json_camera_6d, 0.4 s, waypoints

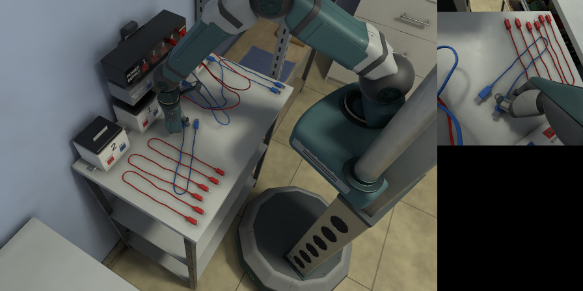R -137 -80 1042, -2 -5 100, -7 100 5, 0, tips 49 54 113, 21 46 120, 5 40 64. Base. Camera 841, 5 -56 -82
{"arm": {"position": [-0.137, -0.080, 1.042], "rotation": [0.997, 0.074, 0.019, -0.074, 0.996, 0.045], "gripper": 0.000, "thumb": [0.049, 0.054, 0.113], "index": [0.021, 0.046, 0.120], "middle": [0.005, 0.040, 0.064]}, "base": [0.000, 0.000, 0.000]}

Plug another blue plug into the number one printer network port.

{"arm": {"position": [-0.139, -0.081, 1.014], "rotation": [0.966, -0.167, 0.199, 0.155, 0.985, 0.073], "gripper": 0.000, "thumb": [0.036, 0.055, 0.115], "index": [0.020, 0.046, 0.120], "middle": [0.005, 0.039, 0.064]}, "base": [0.000, 0.000, 0.000]}
